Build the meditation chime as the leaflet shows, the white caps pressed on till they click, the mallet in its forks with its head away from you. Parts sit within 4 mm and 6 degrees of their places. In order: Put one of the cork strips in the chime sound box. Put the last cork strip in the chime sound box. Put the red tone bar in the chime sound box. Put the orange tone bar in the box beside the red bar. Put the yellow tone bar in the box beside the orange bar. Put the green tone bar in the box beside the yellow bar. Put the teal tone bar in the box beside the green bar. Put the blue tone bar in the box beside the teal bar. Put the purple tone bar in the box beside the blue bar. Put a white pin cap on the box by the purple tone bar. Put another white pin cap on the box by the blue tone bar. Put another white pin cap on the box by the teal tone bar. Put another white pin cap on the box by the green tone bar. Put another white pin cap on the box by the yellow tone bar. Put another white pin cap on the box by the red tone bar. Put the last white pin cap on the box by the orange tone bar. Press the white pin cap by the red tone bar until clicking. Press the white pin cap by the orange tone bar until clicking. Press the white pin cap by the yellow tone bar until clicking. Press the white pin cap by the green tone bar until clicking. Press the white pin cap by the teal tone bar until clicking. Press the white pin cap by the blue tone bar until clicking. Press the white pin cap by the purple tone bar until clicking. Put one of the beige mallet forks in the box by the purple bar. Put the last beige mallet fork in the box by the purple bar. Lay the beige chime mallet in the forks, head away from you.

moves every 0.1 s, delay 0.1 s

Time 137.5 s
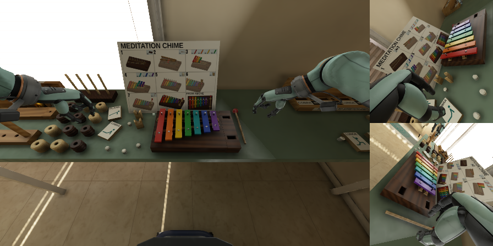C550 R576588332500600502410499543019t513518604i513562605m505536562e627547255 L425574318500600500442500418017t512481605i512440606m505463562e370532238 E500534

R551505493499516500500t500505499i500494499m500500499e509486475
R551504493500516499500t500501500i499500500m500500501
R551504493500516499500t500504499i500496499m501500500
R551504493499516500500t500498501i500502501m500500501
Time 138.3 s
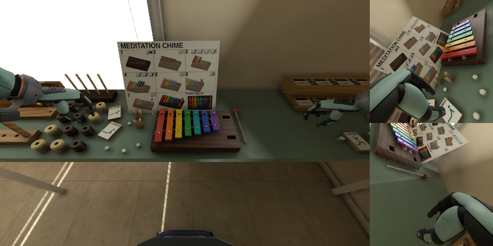C550 R622593327500600501441499581017t513519605i513560606m505536562e632537237 L425574318500600500442500418017t512481605i512440606m505463562e370532238 E500534

R550504492500516499500
R550505492500516500500
R550507493499516500500
R547512493499513499500
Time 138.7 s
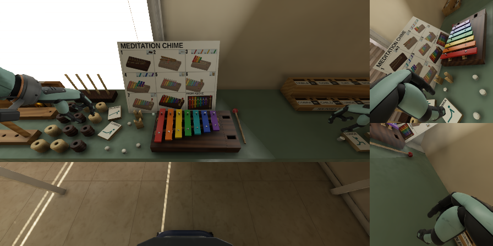C550 R645596324499600500463499593017t513519605i513560606m505536562e632538236 L425574318500600500442500418017t512481605i512440606m505463562e370532238 E500534

R541518494500509499500
R525522496500505499500
R508523498
R500514499
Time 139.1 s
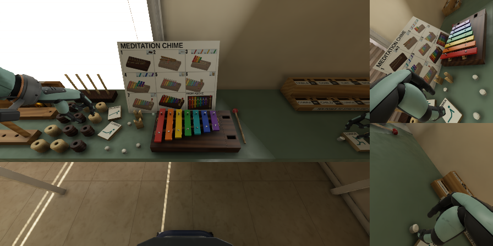C550 R660606322500600500474500597017t513519605i513560606m505536562e632545239 L425574318500600500442500418017t512481605i512440606m505463562e369532238 E500534

hold
hold
hold
hold
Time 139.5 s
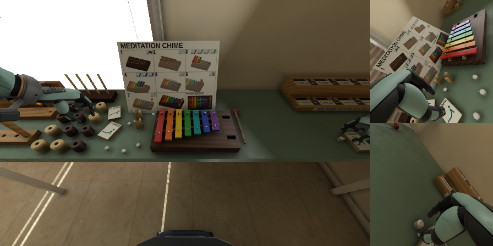C550 R660607322500600500474500597017t513519605i513560606m505536562e633546239 L425574318500600500442500418017t512481605i512440606m505463562e369532238 E500534

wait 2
R498497499
hold
R499498499
hold
